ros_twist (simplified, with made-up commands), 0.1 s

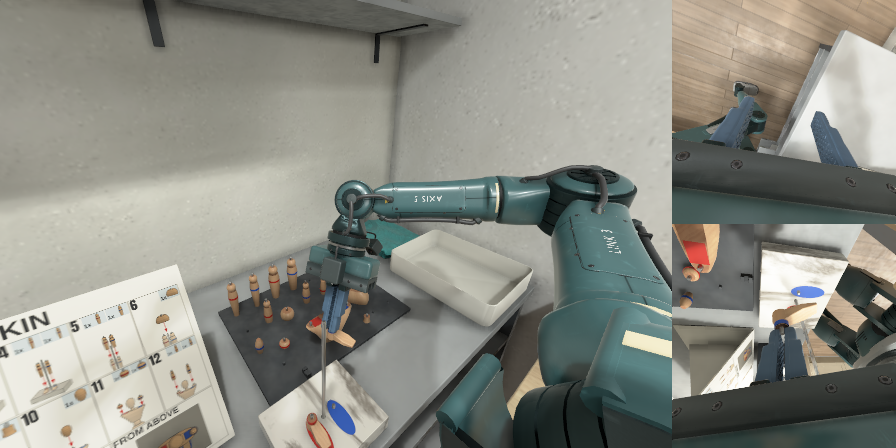R 368 -274 170, -16 39 -91, -94 -35 1, 4. L 182 511 170, 1 0 -100, 99 10 1, 66. Base. Head -40 26. Camera 100 -59 522, 69 -58 -44, -64 -77 0

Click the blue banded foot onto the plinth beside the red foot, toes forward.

right_twist: {linear: {x: -0.089, y: 0.072, z: -0.109}, angular: {x: -0.03, y: -0.02, z: -0.75}}
right_gripper: {position: 0.000}
left_twist: {linear: {x: 0.000, y: 0.000, z: 0.000}, angular: {x: 0.00, y: 0.00, z: 0.00}}
left_gripper: {position: 0.066}
cmd_vel: {linear: {x: 0.000, y: 0.000}, angular: {z: 0.00}}
head: {pan: 0.00, tilt: 0.00}
